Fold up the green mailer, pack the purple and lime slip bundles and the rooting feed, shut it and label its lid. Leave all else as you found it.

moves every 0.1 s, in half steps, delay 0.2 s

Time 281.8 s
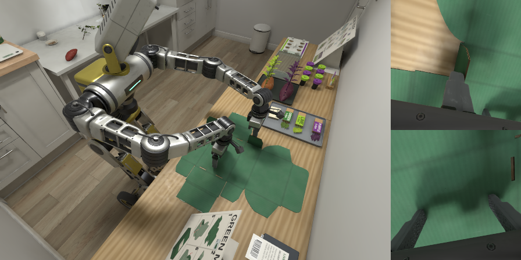C549 R534695378501600500449500414100e475627340 L574681396506599488449493414000e525628457

L490560478485502510500
L494556486
L498536493
R498514499500500500460 L502508501
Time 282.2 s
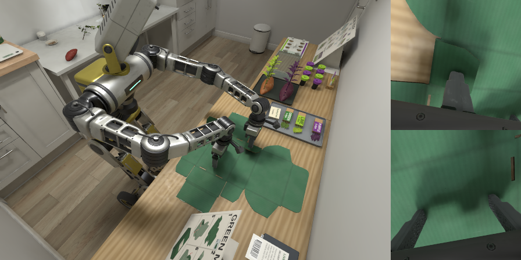C549 R534695378500600500449500414100e475627340 L571693390498597477449479416000e523636456

R493478494500500500460 L498478508504500499500
R485438481500500500460 L488452513509500498540e512466522
R467422462501500498460 L465442515511500499540e513464533
R445442445499500498460 L444452513510500501540
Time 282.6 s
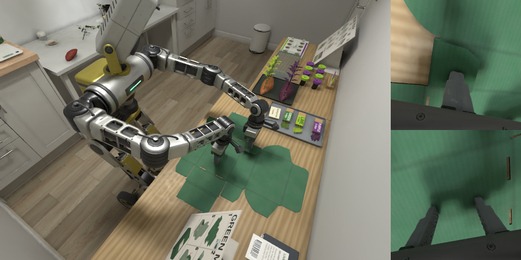C549 R533689376501600500450500414046e474623337 L570689391499598480449482416006e525633458

R431464435499500498481 L435470509510500501540
R423478434 L432482506511498499540
R415490440 L427502500513498499524
R408502451498500499500 L431520495512500501500
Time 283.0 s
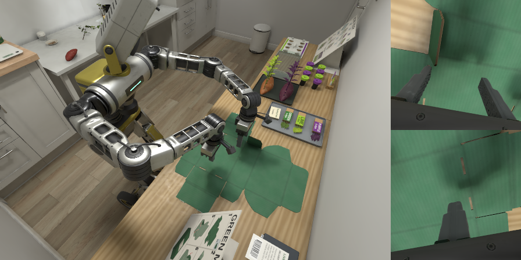C549 R519680363503600499450501414000e461617320 L556681393500599488450489414086e526629466

R403512462 L441540494510500501500
R404522471 L457554496510500501500
R417544478500500500500 L478556498508500500500
R436564484498500499500 L492552498506500500500
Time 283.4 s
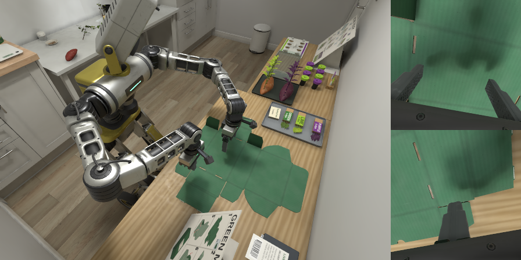C549 R498682354504600498450500414000e444618307 L543689392500600496450497413099e526633464

R465566492e480520488 L500542500504500499500
R490554499 L500530500
R500532500500498500500 L502526501
hold
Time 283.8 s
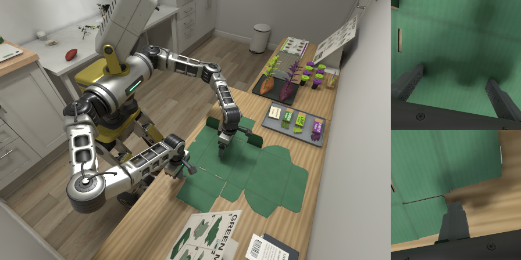C549 R489695352504600497450500414000e438623304 L542695392500600499450500413099e525636462

hold
R508504509
R512502518
R512496516
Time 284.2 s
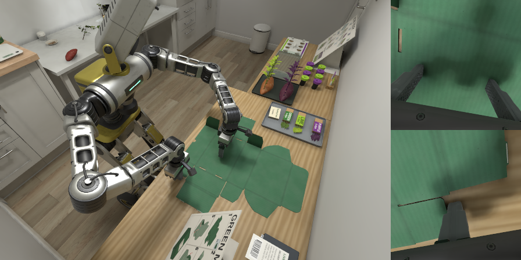C549 R490696353505600497450500413000e439623304 L542695392500600500450500413099e525636462

R507484510
R511464513 L500526500
R515448521
R522444533
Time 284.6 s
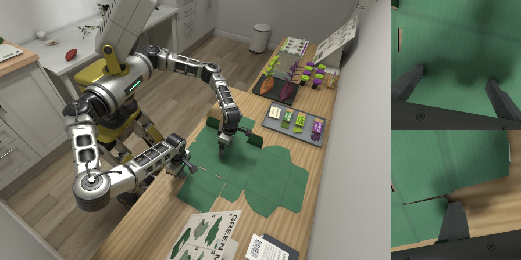C549 R490692355504600496450499413000e441622305 L542695392500600500450500414099e525636462

R531446546
R537460560
R541480568
R542500566510500494500
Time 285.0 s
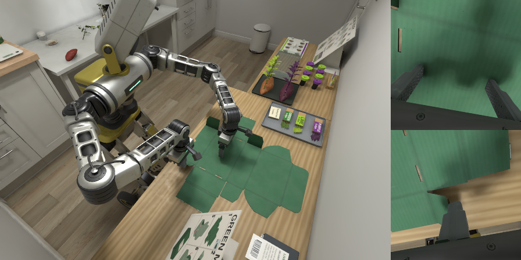C549 R495681363504600497450499413000e448617310 L542695392500600499450500414099e525636462

R539518561519498491500
R531538546525498486500
R524554534525498484500e490538493 Le498510499
R515560521515500490500
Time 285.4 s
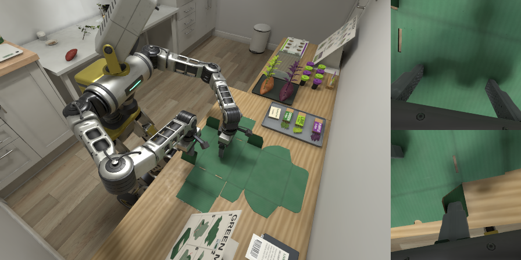C549 R503684376511599508451513414000e455621314 L542695392500600499450500414099e525636462

R509556511505500497500
R505534505
R502506501
R496474493493502496500
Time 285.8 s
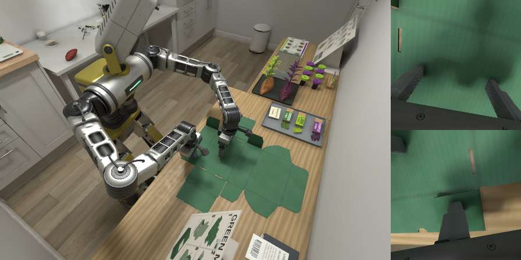C549 R505694380515598515452521415000e455627314 L542695392500600499450500414099e525636462

R491442489484502491500
R484426489480502488500
R478428490482502489536
R466442486482502491500
